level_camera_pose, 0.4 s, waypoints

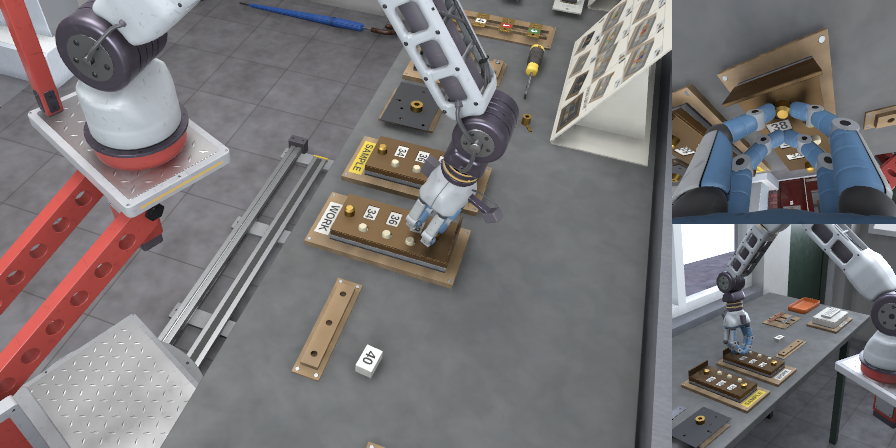R 161 773 733, -19 97 17, -65 1 -76, 13, tips 17 -16 146, 18 13 145, -18 5 145, -18 -5 145. Base. Camera 830, 1 72 69, 100 -1 0
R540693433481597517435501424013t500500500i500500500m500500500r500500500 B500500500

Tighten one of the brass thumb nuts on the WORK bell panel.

R540693433481597517435500424021t500496499i500504500m500504499r500496499
